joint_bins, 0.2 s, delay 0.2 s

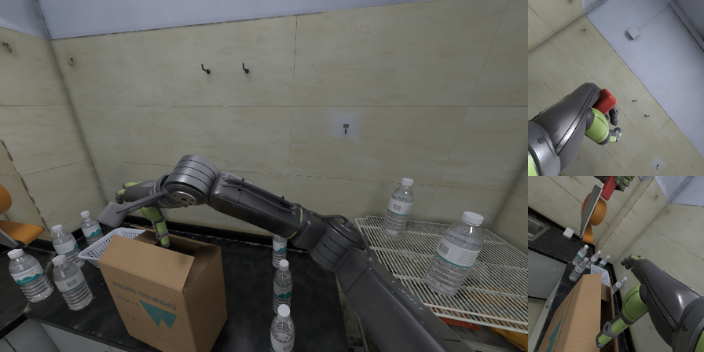R joints 88 3 -60 91 52 -69 36, 501 178 1240, 28 31 -91, 61 68 42, 96, tips 15 -30 112, 21 124 112, 4 124 114, -13 124 110, -29 119 90. L joints 138 67 -130 64 -148 -43 -13, 565 426 1477, 28 -93 23, -88 -34 -32, 0, tips 3 -20 122, 19 -30 92, 5 -37 66, -9 -32 63, -20 -32 61. Torso joints 472. Base. Head -13 21. Camera 116 -16 1480, 91 -20 -35, -22 -98 0

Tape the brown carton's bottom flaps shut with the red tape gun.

129 126 127 127 127 127 129 255 128 128 128 128 128 128 128 128 128 128 128 128 128 128 128 128 129 128 127 128 126 129 0 128 128 128 128 128 128 128 128 128 128 128 128 128 128 128 128 122 140 121 128 128
